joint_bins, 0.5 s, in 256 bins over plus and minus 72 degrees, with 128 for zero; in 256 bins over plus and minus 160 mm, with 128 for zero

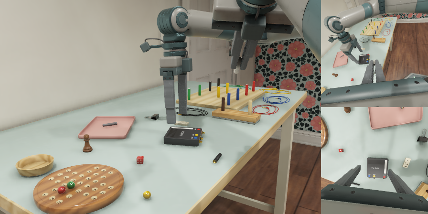R joints 20 82 -17 107 87 -95 56, 450 -568 81, -2 7 -100, -59 -81 -4, 105. L joints 70 -11 -61 98 -99 76 163, 392 -344 250, -26 -71 -66, -91 41 -8, 8. Torso joints 704. Camera 708 190 317, -26 -93 -26, -96 27 -2

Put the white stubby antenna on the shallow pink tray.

118 144 129 133 156 147 156 172 128 128 128 128 128 128 128 0 128
